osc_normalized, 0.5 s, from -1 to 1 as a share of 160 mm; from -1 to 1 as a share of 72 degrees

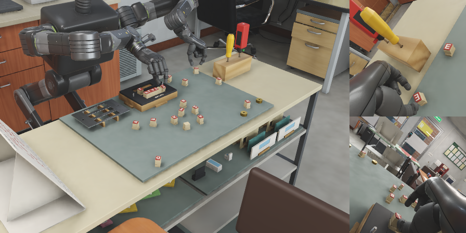R 477 88 91, 47 0 -88, 88 0 47, 15, tips 15 26 124, 15 68 125, 7 44 74, -10 40 66, -22 39 59. L 407 368 63, 0 0 -100, -49 -87 0, 14, tips 15 -26 125, 15 -68 125, 6 -43 74, -10 -40 66, -21 -39 59. Base. Camera 1498 -897 793, -59 62 -52, 70 71 4

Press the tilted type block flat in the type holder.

[-0.016, 0.004, -0.027, 0.000, 0.000, 0.000, 0.70, 0.000, 0.000, 0.000, 0.000, 0.000, 0.000, 0.000, 0.000, 0.000, 0.000, 0.000, 0.000, 0.000, 0.000, 0.000, 0.000, 0.000, 0.000, 0.000, 0.000, 0.000, 0.70, 0.000, 0.000, 0.000, 0.000, 0.000, 0.000, 0.000, 0.000, 0.000, 0.000, 0.000, 0.000, 0.000, 0.000, 0.000, 0.000, 0.000, 0.000]
